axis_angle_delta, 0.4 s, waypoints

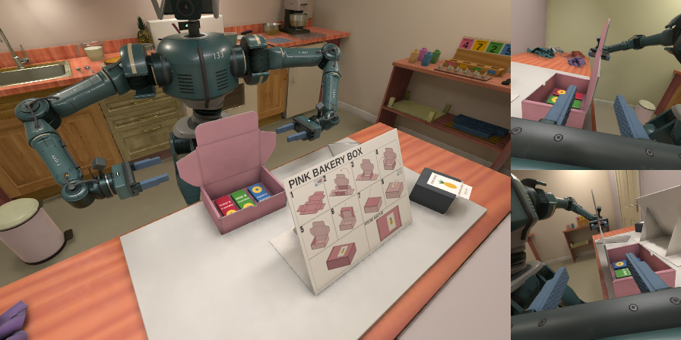R 397 -192 991, -20 98 0, 98 20 0, 85. L 328 234 988, 20 -98 0, -98 -20 0, 57. Base. Camera 1026 -99 1426, -75 24 -61, 31 95 -1

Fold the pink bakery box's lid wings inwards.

right position: -0.6 1.7 0.0
left position: 0.3 -1.7 0.1; gripper: 4.0
base: 0.0 0.0 0.0
